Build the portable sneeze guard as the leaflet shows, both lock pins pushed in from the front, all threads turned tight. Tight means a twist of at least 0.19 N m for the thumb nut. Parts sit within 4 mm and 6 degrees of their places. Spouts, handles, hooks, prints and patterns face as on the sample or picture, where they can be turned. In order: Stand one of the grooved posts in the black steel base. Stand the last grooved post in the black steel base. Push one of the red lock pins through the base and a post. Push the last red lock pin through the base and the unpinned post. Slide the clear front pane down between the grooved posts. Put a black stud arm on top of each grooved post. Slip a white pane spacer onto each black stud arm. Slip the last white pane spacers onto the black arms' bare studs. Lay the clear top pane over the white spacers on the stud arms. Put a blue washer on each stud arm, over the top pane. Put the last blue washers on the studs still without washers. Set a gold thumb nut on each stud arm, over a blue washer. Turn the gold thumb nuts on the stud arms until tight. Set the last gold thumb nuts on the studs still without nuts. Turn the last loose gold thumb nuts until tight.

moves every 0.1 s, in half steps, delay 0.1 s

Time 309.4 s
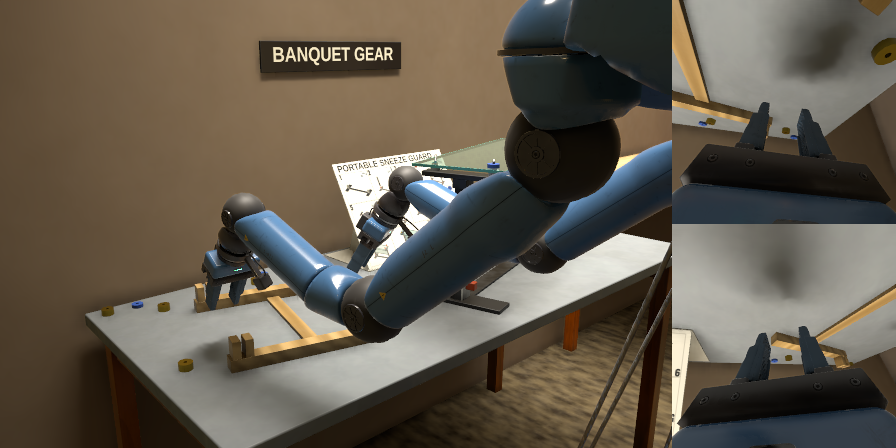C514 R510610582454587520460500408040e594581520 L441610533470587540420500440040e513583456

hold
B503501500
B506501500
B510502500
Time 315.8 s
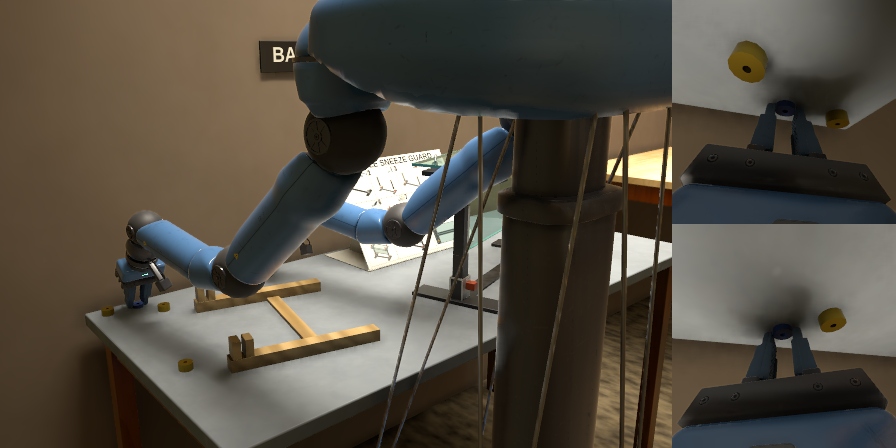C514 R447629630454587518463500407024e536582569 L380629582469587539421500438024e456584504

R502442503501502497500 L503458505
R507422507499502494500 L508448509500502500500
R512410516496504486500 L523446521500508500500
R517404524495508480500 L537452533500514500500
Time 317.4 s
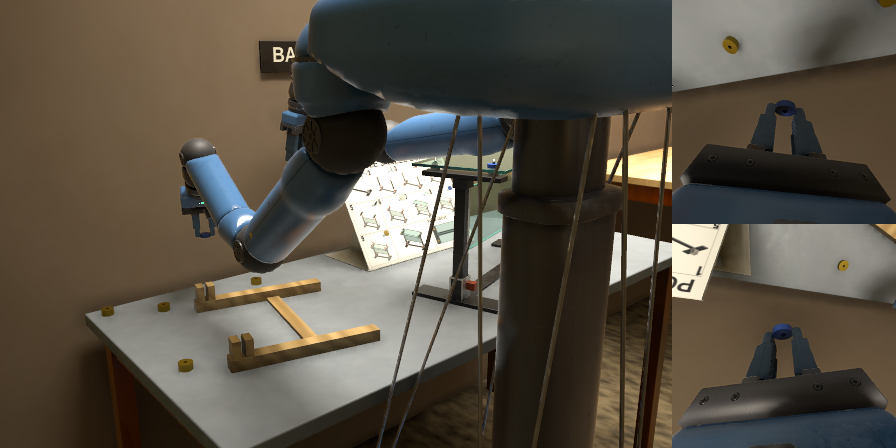C514 R471558652484598515446503416024e528539592 L418594606490587548403501478024e464577518

R567452559496508512500 L567462524500520500500
R570458560496508512500 L567462524500518500500
R574462558497508514500 L569460523499518498500
R577466556498510515500 L569462523499520498500
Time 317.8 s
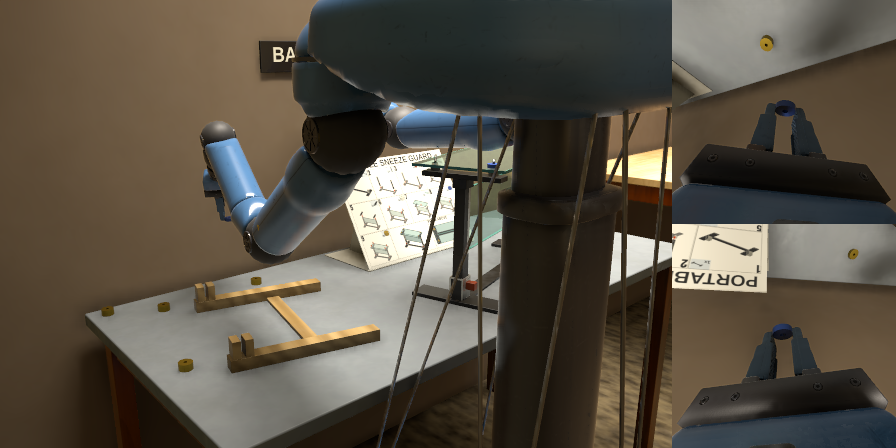C514 R486547666476596513441496419024e538533601 L433586612497587549400501492024e468575523

R580468554498510515500 L569462523500520500500
R583470550498510515500 L568462522500518500500
R584474544496510517500 L566462520499518498500
R589474541496510517500 L568460522501520497500
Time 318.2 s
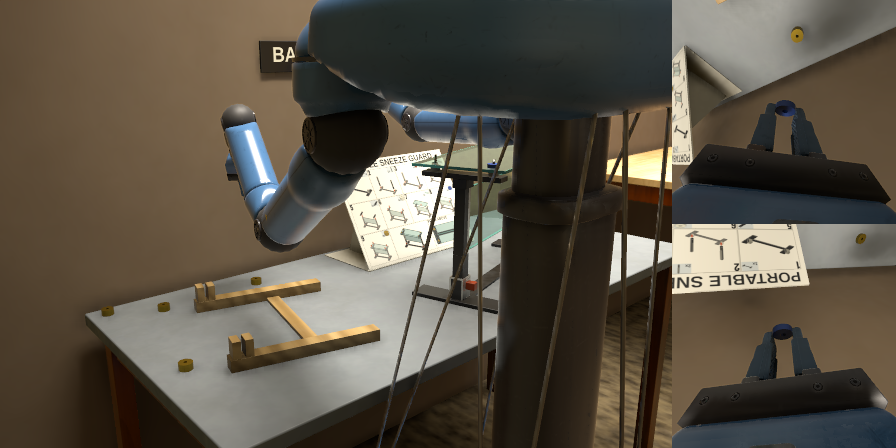C514 R506540679464593513436486425024e551530609 L450576618505588548400502508024e473571528

R591476537498510515500 L569462521502520499500
R591476533500510514500 L568462519500520500500
R593478529500512514500 L568460519499520498500
R590480527498510515500 L563462518502518499500
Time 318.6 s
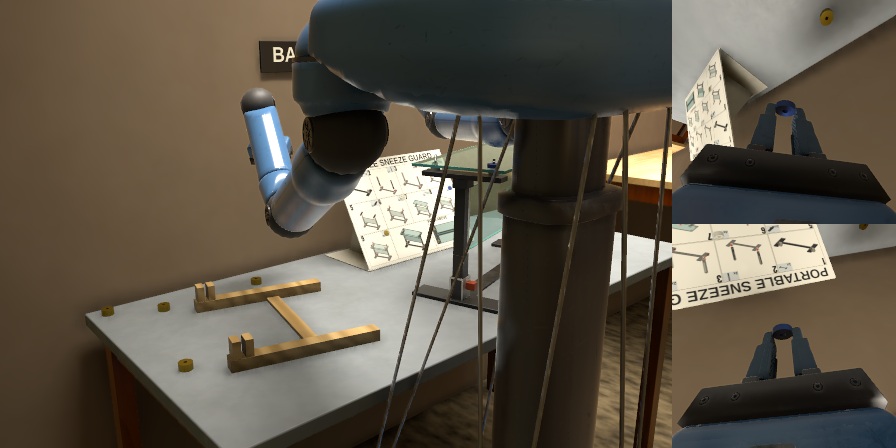C514 R526534687455588515432477430024e565529614 L465568622513588546403502524024e477565534

R569484521498508513500 L548472513500512500500
R543488513500506507500 L531482509500508500500
R519494505 L515490505
R503498501
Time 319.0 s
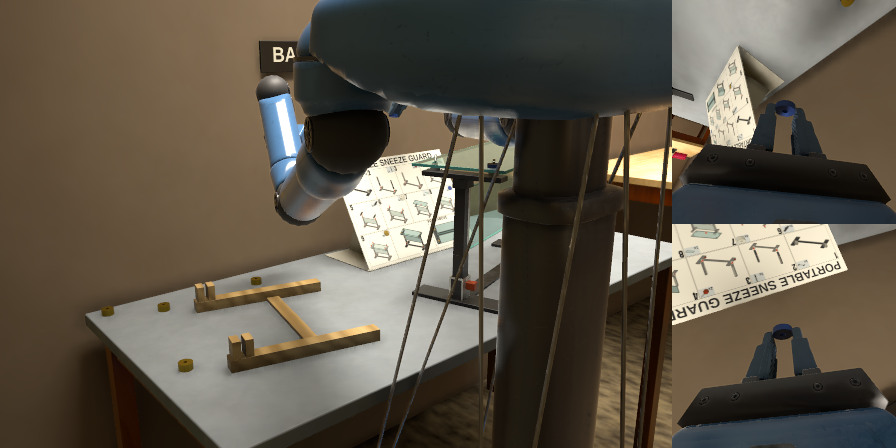C514 R540532691449584517430471435024e577528616 L475562625517587545405502532024e481561538

hold
hold
B499500500
B495498502
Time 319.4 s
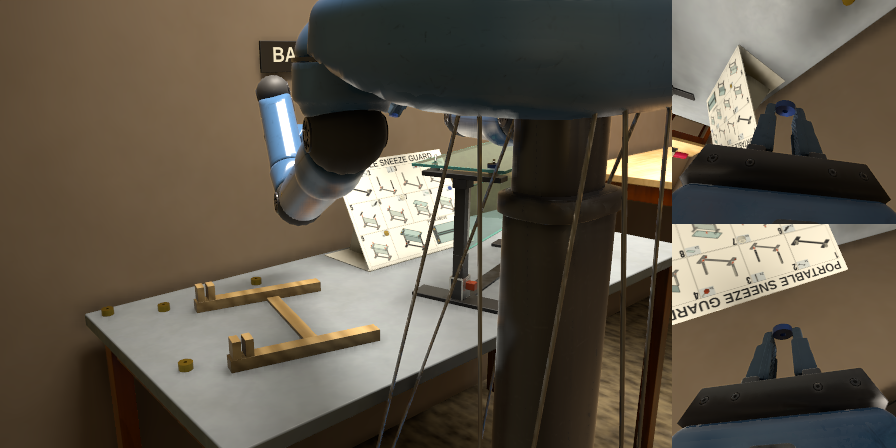C514 R539532691449584517430471434024e577528616 L475562625518587545405502532024e481560538

B488494506
B479489510
B471485514
B463482517
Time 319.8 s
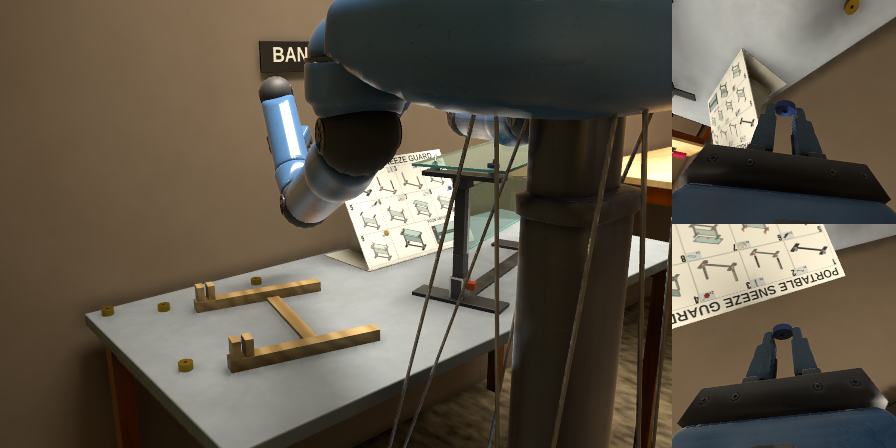C514 R540532688449585515432471433024e580528614 L478563621517587545405503530024e485560534

B457479520
B453476522
B450474524
B448474526
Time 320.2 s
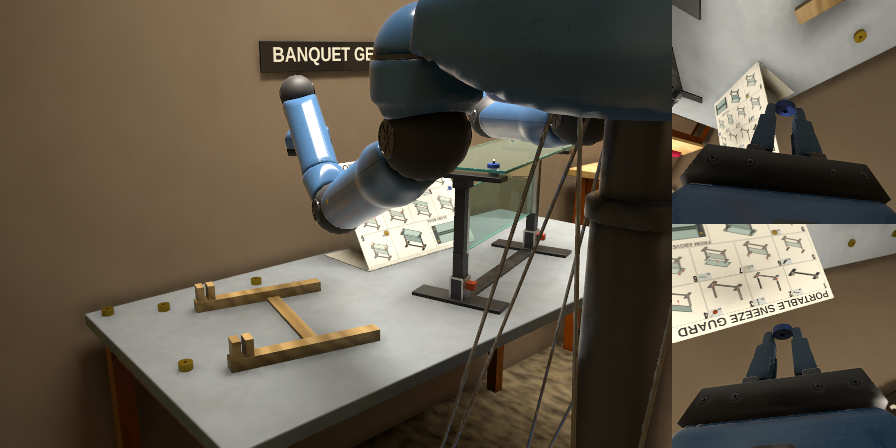C514 R547531678448584513436471429024e590528607 L488562608514587547403502525024e501560521

B448474526
B449473525
B450474524
B454477522
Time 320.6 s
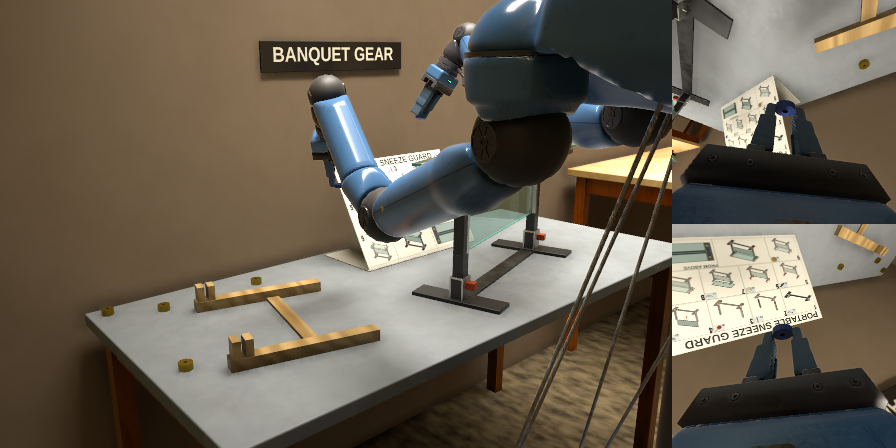C514 R555531666447584509441471424024e603528599 L501562591510587548401502517024e521560506

B459480520
B465482517
B472486514
B480490510
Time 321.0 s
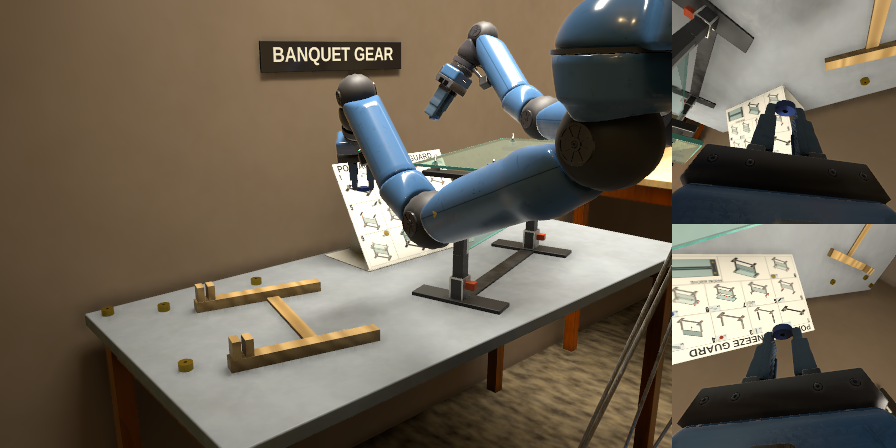C514 R563531657446584505446471421024e615528593 L514562579507587548401502511024e539560495

B488494506
L496502501499502498500
hold
hold
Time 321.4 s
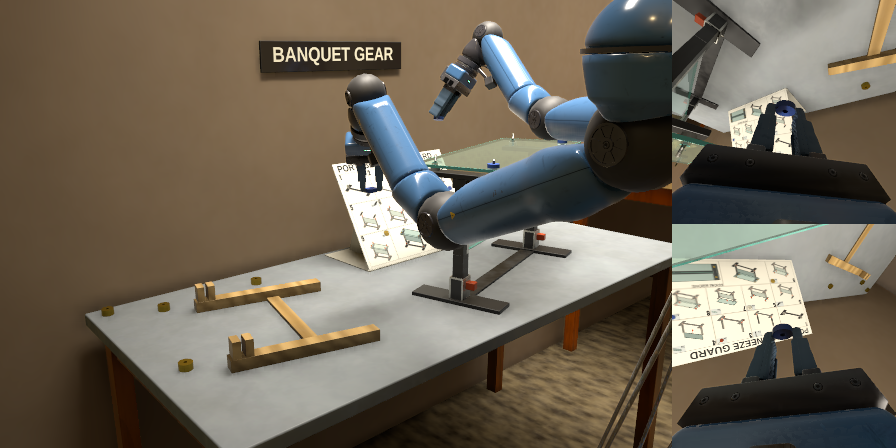C514 R565531654446584504448471420024e619528591 L518562575507587548400503509024e544560492

L497500499
hold
hold
hold
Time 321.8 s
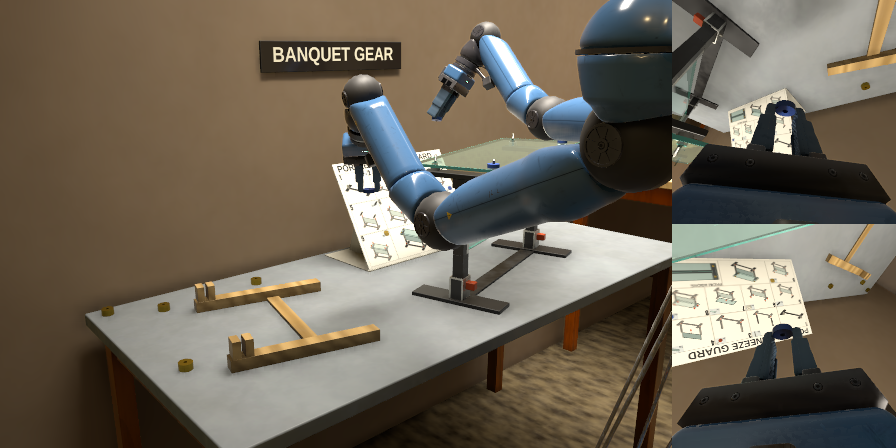C514 R564532655447584504448471420024e618528591 L517562575507587548401503510024e544560492

L500500500
hold
hold
R518500509502504499500 L510490505498504501500
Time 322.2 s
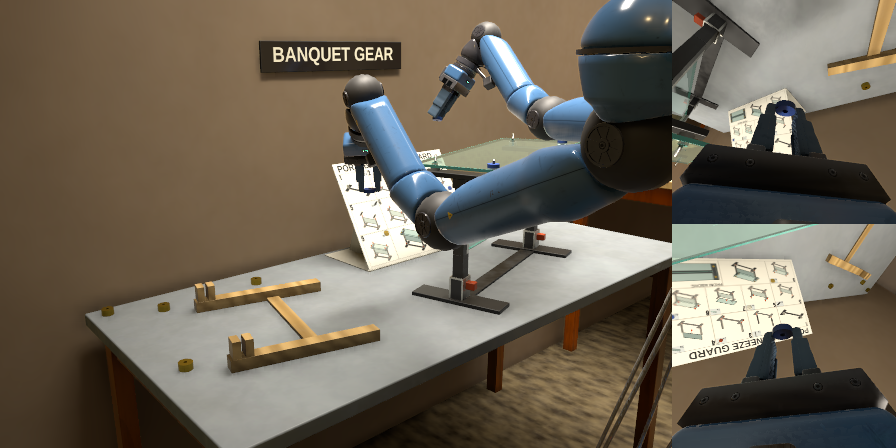C514 R564532655447584504448471420024e619528591 L517562575507587548400503510024e544560492

R537504522503510497500 L523480512498510501500
R562508536506518494500 L538466521496516499500
R581510549508522491500 L550456530494522500500
R593512554510524491500 L553450533492524501500
